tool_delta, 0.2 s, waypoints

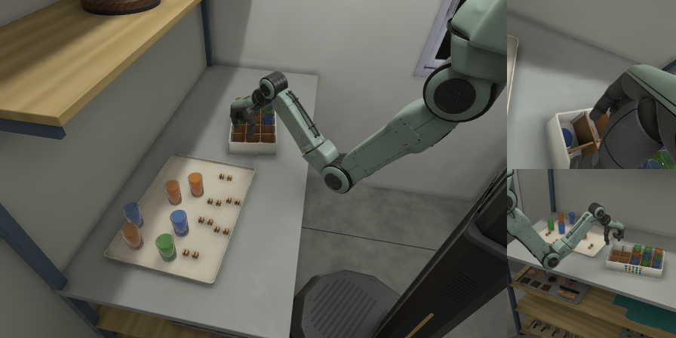R -31 699 944, 0 100 2, -69 -2 73, 36, tips 19 18 149, 20 95 150, 8 52 90, -13 49 79. Base. Camera 817, 1 69 72, 100 -1 0

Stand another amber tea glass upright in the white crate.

R596481499500500500499t500500500i500500500m499501498r500500500 B500500500
